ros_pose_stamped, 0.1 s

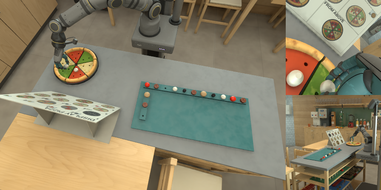R 489 -403 57, -1 0 -100, 98 -17 -1, 17, tips 12 24 105, 19 54 106, 3 53 105. Base. Camera 880 164 763, -40 -11 -91, -24 97 -1
pose: {position: {x: 0.4892, y: -0.4034, z: 0.0566}, orientation: {x: -0.766, y: -0.643, z: 0.002, w: 0.003}}
gripper: {position: 0.0170}
thumb: {thumb_x: 0.0123, thumb_y: 0.0238, thumb_z: 0.1047}
index: {index_x: 0.0186, index_y: 0.0539, index_z: 0.1057}
middle: {middle_x: 0.0028, middle_y: 0.0530, middle_z: 0.1049}
base: {forward: 0.0000, left: 0.0000, turn_left: 0.000}

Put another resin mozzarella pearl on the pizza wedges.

pose: {position: {x: 0.4897, y: -0.4051, z: 0.0558}, orientation: {x: -0.767, y: -0.642, z: 0.002, w: -0.001}}
gripper: {position: 0.0021}
thumb: {thumb_x: 0.0153, thumb_y: 0.0378, thumb_z: 0.1007}
index: {index_x: 0.0177, index_y: 0.0441, index_z: 0.1026}
middle: {middle_x: 0.0038, middle_y: 0.0490, middle_z: 0.1049}
base: {forward: 0.0000, left: -0.0001, turn_left: 0.000}
